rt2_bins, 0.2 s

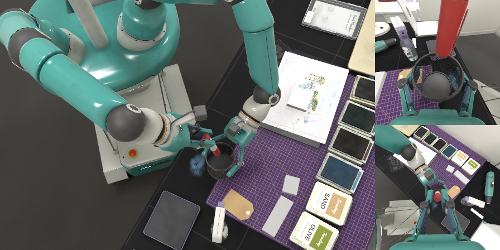R 559 223 1048, 2 62 -78, 100 -3 0, 15. L 565 243 857, 47 -74 -48, -85 -53 0, 78. Camera 876 178 1866, -41 1 -91, 26 96 -10

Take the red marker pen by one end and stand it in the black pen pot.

0 128 128 116 128 128 128 254 128 128 128 128 128 128 74
